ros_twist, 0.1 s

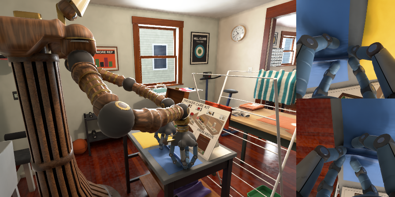R 494 -558 21, -2 -17 -99, 77 63 -12, 22, tips 0 -11 180, 35 -4 178, -3 31 178, -15 1 180. L 516 -333 22, 2 16 -99, -64 76 12, 34, tips 0 19 179, 36 5 179, -4 -35 179, -22 0 179. Base. Camera -6 -1088 539, 47 86 -22, 87 -49 -3

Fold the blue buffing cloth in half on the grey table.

right_twist: {linear: {x: -0.001, y: 0.009, z: -0.002}, angular: {x: 0.00, y: 0.00, z: 0.00}}
right_gripper: {position: 0.013}
right_thumb: {thumb_x: 0.000, thumb_y: 0.020, thumb_z: -0.001}
right_index: {index_x: -0.018, index_y: -0.001, index_z: 0.004}
right_middle: {middle_x: -0.003, middle_y: -0.010, middle_z: -0.005}
right_ring: {ring_x: 0.017, ring_y: 0.000, ring_z: 0.000}
left_twist: {linear: {x: 0.003, y: -0.006, z: -0.001}, angular: {x: 0.00, y: 0.00, z: 0.00}}
left_gripper: {position: 0.025}
left_thumb: {thumb_x: 0.000, thumb_y: -0.016, thumb_z: 0.000}
left_index: {index_x: -0.011, index_y: 0.003, index_z: 0.001}
left_middle: {middle_x: 0.001, middle_y: 0.010, middle_z: 0.001}
left_ring: {ring_x: 0.017, ring_y: 0.000, ring_z: 0.004}
cmd_vel: {linear: {x: 0.000, y: 0.000}, angular: {z: 0.00}}
